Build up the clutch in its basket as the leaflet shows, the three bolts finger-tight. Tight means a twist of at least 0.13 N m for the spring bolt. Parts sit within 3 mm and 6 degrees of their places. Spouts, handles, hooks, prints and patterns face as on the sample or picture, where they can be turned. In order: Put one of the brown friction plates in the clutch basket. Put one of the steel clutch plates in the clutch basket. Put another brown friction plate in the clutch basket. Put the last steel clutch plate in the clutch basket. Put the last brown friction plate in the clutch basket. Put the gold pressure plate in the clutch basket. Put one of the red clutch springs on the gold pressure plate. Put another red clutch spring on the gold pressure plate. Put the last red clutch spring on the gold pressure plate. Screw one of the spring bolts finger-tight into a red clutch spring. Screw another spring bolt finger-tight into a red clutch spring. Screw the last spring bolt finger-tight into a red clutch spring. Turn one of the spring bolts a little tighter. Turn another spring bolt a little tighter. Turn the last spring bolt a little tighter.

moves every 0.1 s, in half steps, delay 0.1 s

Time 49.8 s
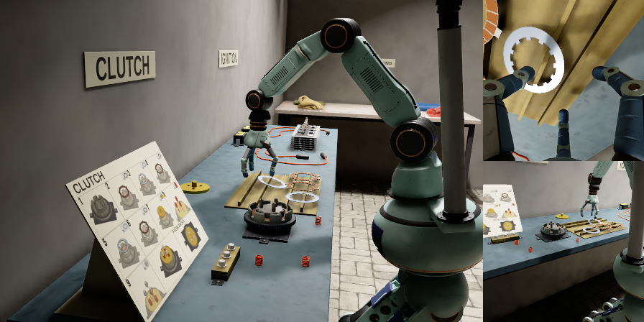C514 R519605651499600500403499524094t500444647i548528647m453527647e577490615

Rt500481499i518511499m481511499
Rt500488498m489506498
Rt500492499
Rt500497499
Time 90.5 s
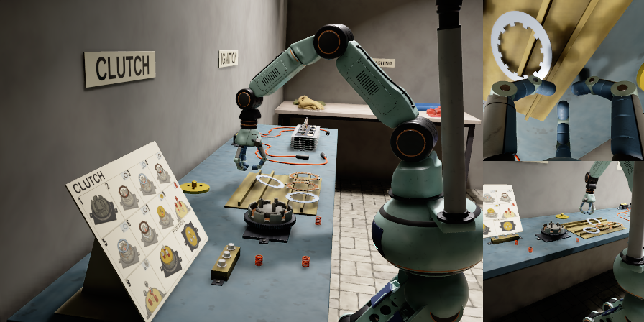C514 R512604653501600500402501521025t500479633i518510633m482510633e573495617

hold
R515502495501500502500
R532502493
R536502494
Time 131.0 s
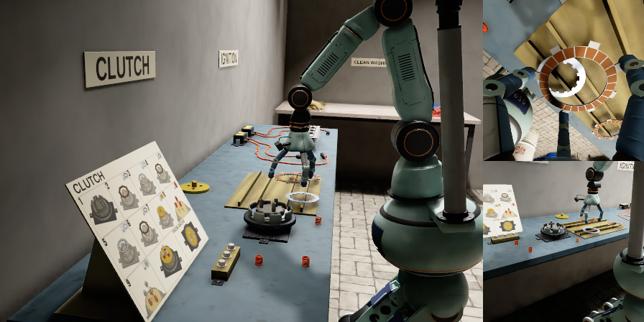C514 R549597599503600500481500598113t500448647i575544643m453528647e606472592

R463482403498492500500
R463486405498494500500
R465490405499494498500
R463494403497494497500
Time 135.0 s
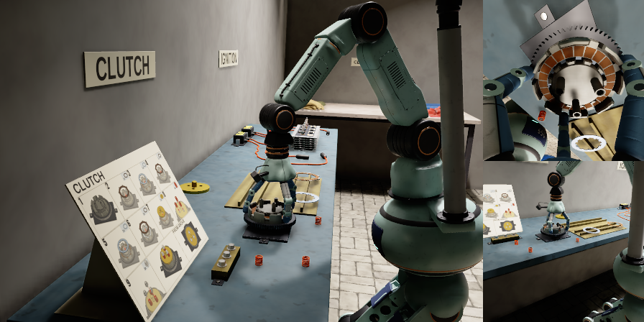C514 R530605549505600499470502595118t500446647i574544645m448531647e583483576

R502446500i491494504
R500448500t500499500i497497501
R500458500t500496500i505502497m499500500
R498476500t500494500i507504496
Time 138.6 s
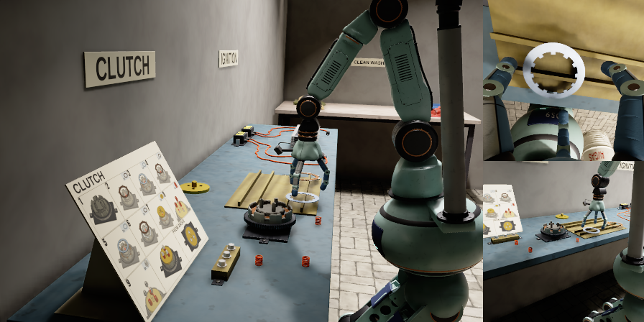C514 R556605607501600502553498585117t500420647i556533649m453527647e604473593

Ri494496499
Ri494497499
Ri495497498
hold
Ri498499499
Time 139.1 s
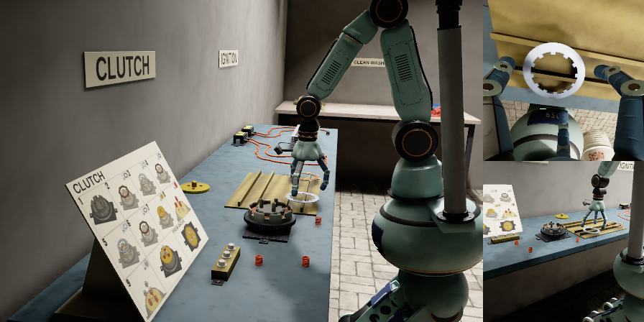C514 R557605607501600502553498585110t500420646i548527647m453527647e604473593

hold
hold
hold
Rt500499500
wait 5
R500518500500502500500t500501501
R500534500
R500534500
R500528500t500499500
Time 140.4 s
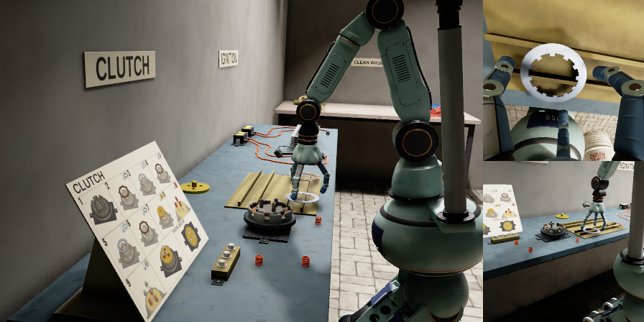C514 R556610607501600502554498584110t500419647i547527646m453527647e599475595

R500516500t500498499
Rt500498499
R500500500t500498499
Rt500499500
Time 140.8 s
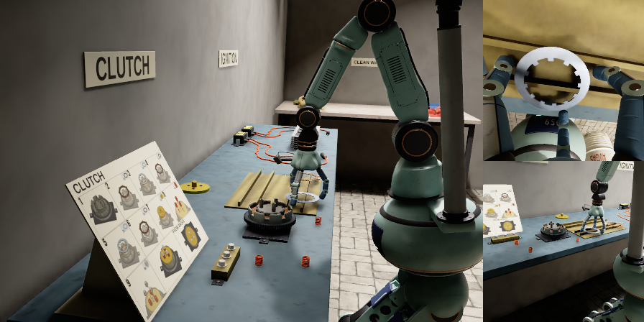C514 R556613607501600502554498584112t500417646i547527646m453527647e597475595

Rt500499499i496498500m504498500
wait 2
Ri496498500m504498500
Rt500501500i497498500m504498500
Ri497498500
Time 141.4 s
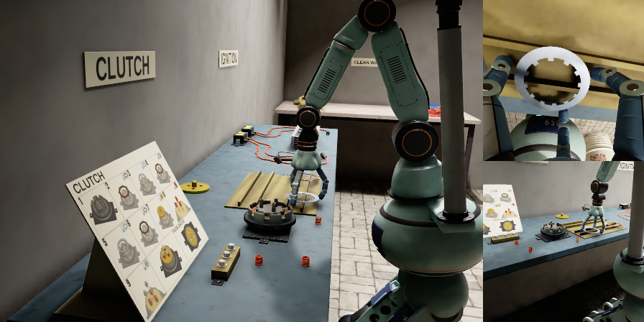C514 R556613607501600502554498584105t500416645i543525646m457525647e597475595

Rt500502500i497498500m503498500
Rt500502500
Rt500502500
Rt500503501
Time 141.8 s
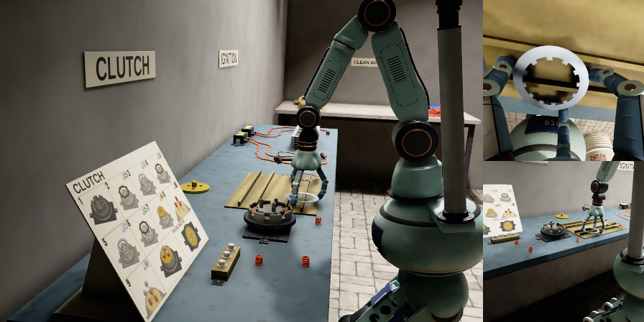C514 R556613607501600502554498584100t500419645i540523646m460523647e597475595

Rt500504501i498499500
Rt500504501m502499499
Rt500504501
R500498500t500504501i498498500
R500486500t500505501m503497500
R500474500i498497500m502497500
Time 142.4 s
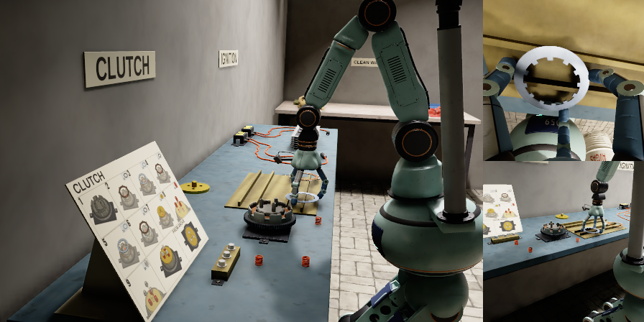C514 R556612607501600502554498584098t500422646i540524647m460524646e598475595

R500466500t500505501
R500466500t500506502i497496500m502496500
R500478500
hold
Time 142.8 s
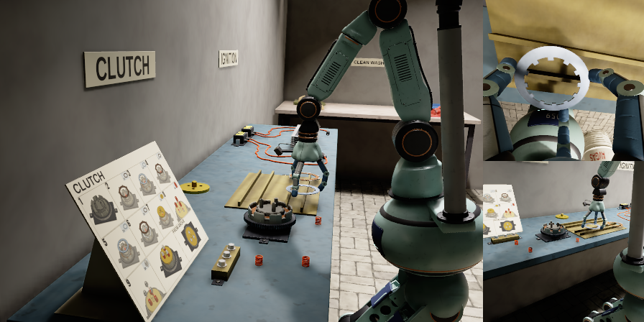C514 R557606607501600502554498584097t500422646i540523647m460523647e603473594

hold
hold
R488490481500496500500
R475478459500492500500
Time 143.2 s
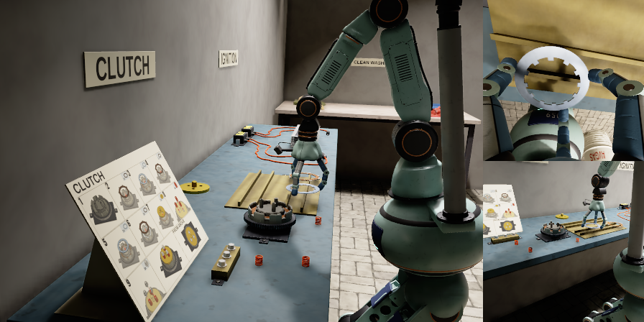C514 R556605606501600502553498585097t500423646i540523647m460523647e604473593

R465468438500486500500
R456460424500484502500
R452460417500482502500
R449462410498482500500
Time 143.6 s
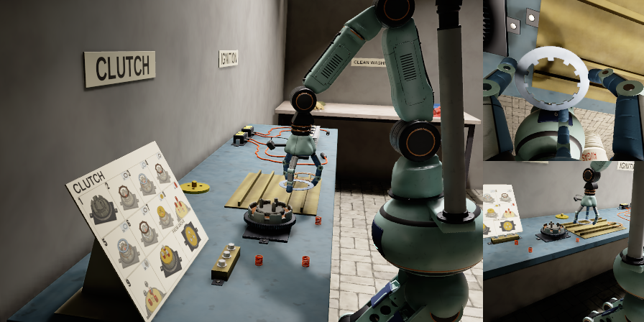C514 R546596590500600502542498591097t500423646i540523647m460523647e606472590

R447472409498482500500
R444482407498482501500
R444490407498482501500
R446494407498482500500
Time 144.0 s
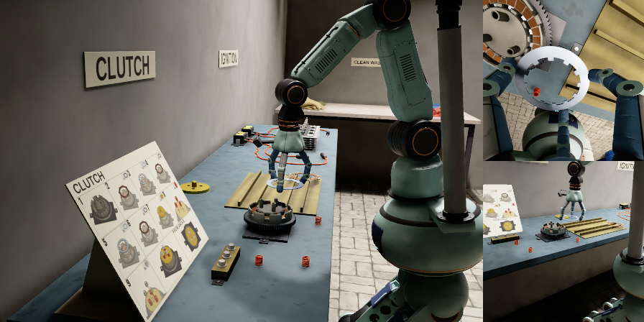C514 R536592572500600502531498595097t500423646i540523647m460523647e601473588

R452502417498484500500
R461508431498488501500
R475518457
R489526479
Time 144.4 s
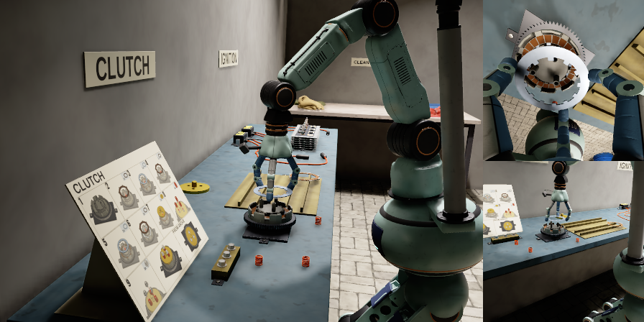C514 R526593555500600502521498598097t500423646i540523647m460523647e590479580

R496518493
hold
hold
hold
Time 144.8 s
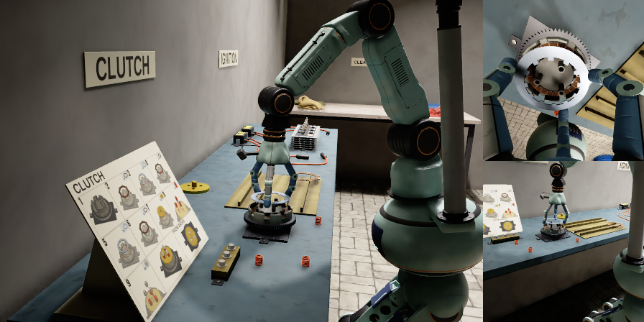C514 R526595554499600501521499598097t500423646i540523647m460523647e588480580

R502512500
R502522500
R502524500
R500524500
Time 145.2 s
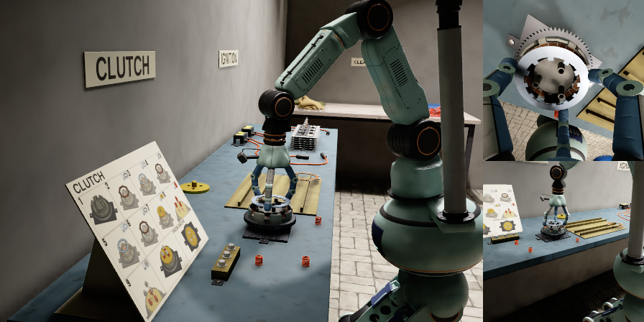C514 R526598554499600501521499598097t500423646i540523647m460523647e587480579

R500524502
R500520502
R500512500
Rt500504501m502498500
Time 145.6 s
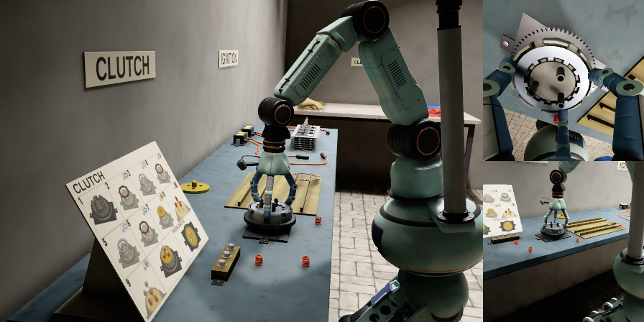C514 R526603554499600501521499598098t500422646i540523647m459523647e584482578

hold
hold
Rt500502501i504502500m496502500
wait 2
Rt500502501i504502500m496502500
Rt500502501
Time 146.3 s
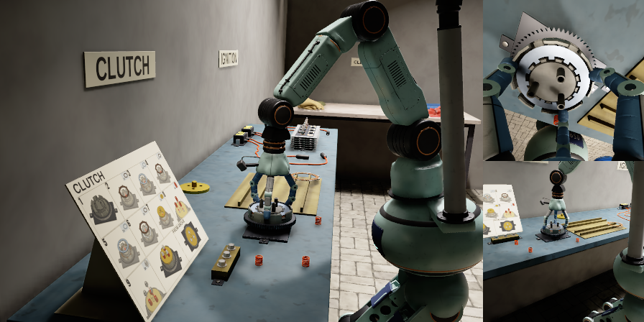C514 R526603554499600501521499598099t500423646i542524647m458523647e584482578

Ri504502500
hold
Rt500502501i504501500
Ri504501500
Ri505500500
Rt500502501i504501500m496502500
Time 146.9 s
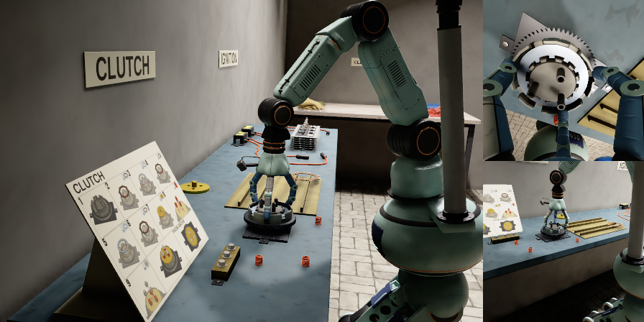C514 R526603554499600501521499598104t500424647i548527647m458524646e584482578

Ri503502500
R502500500t500495500m484509500
R502492500m480511498
R502478500t500494499m479511497
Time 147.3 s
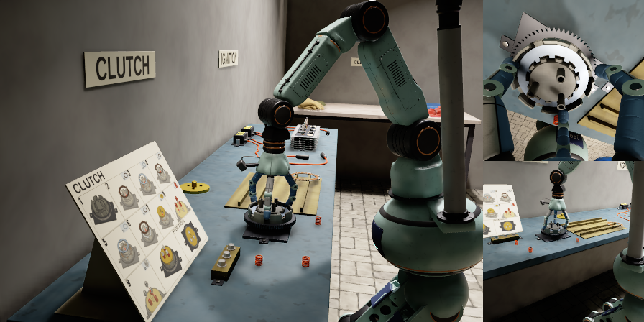C514 R526603554499600501521499598109t500423648i551528647m454526647e584482578

R500464500t500489496m496502499
R498458500t500488494m506497501
R500458500t500494497i501501500m510495502
R500464500t500501500m508496501
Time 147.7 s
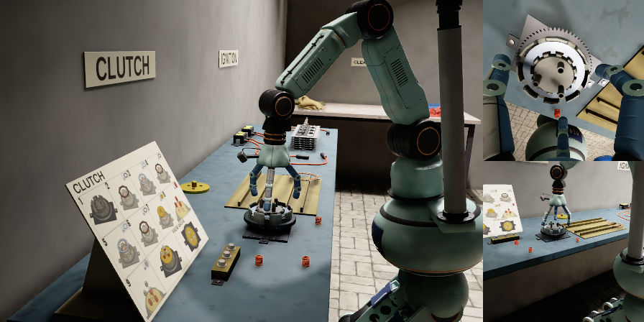C514 R526596554499600501521499598128t500411645i551529647m440534645e588480580

R500478500t500505502
hold
hold
Rt500501500
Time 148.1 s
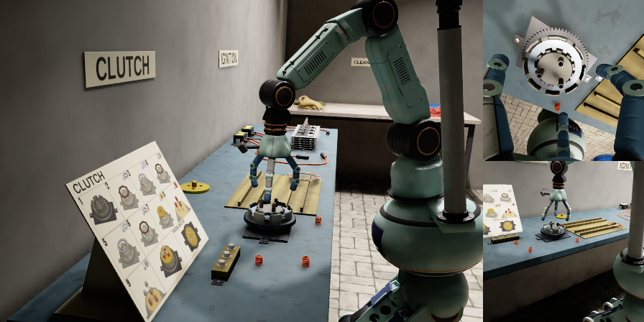C514 R526591554499600501521499598121t500414645i552529647m448530646e590478581

R501500502
R507500522
R514500544
R521500569
R527498587
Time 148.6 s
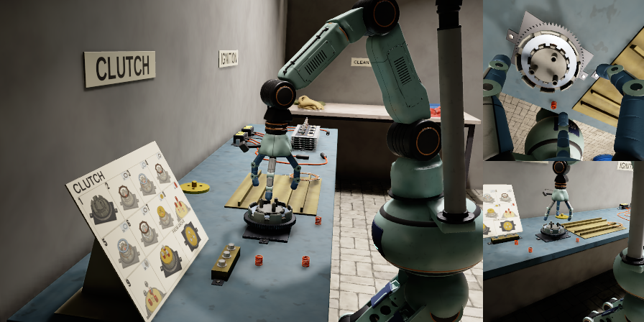C514 R527591559499600501521499598121t500414645i552529647m448530646e592477582

R531498596500502500500
R532500600
R532500600
R532500600
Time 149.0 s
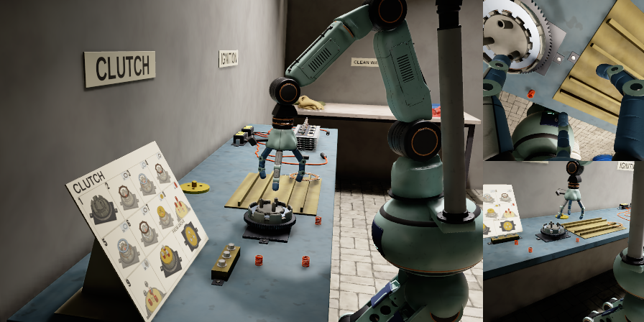C514 R534591579499600500522500598121t500414645i552530647m448530646e600474588

R531500602500502500500
R532500600
R532498600
R532498598
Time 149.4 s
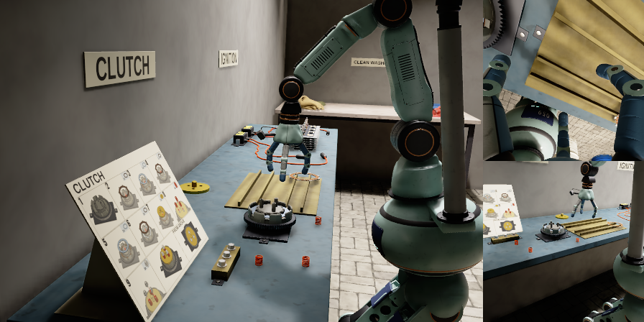C514 R541591601499600499523501597121t500414645i552530647m448530646e606472592

R532500600502502499500
R531502602
R531502602
R533500602500502500500
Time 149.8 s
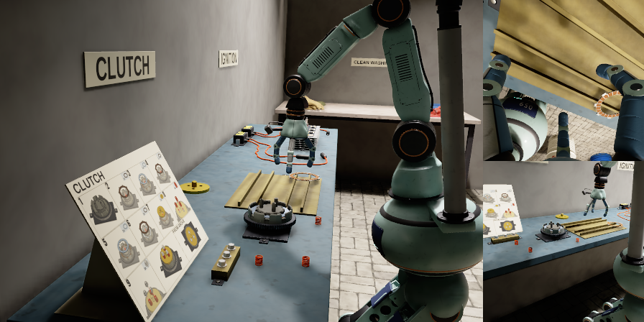C514 R548591623499600500524501597121t500414645i552530647m448530646e607472595

R531500602
R532504600
R531518596
R528532589502502499500
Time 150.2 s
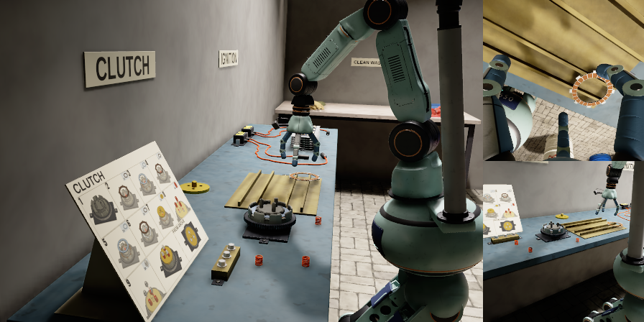C514 R556592647498600499525502597121t500414645i552530647m448530646e603474603

R520546571
R515552551
R511546533
R508534520
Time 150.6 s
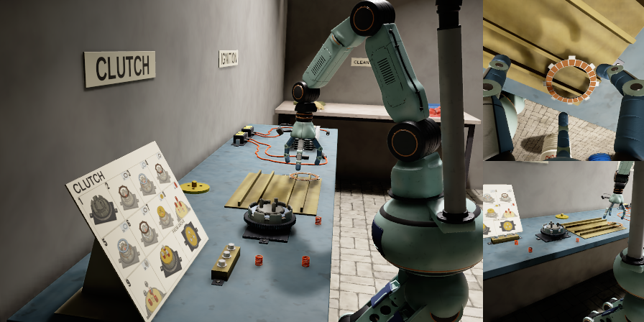C514 R560600660499600499525501597121t500414645i552530647m448530646e598478612

R502518509
hold
R500500500
hold
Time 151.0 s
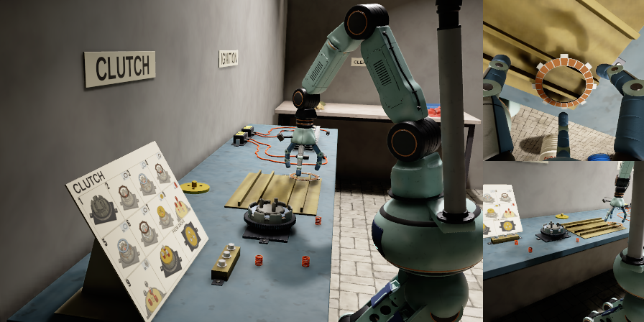C514 R561605663499600500525500597121t500414645i552530647m448530646e596480615

Rt500507502i502501500m492505501
Rt500512502m494504501
Rm494504501
Rt500511501m494504501
Rt500511500m494503500
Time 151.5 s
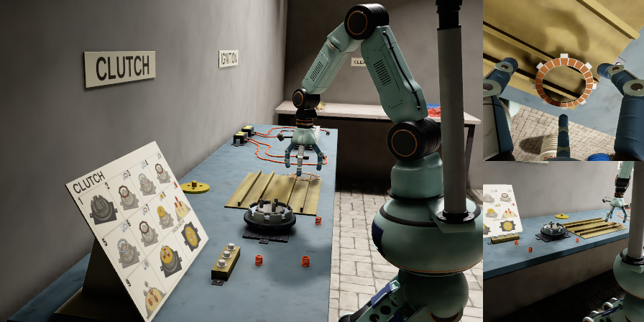C514 R561605663499600500525500597120t500425647i553530647m441534647e596480615

Rt500511500m494504500
Rm493504499
Rm493504499
Rm493504498
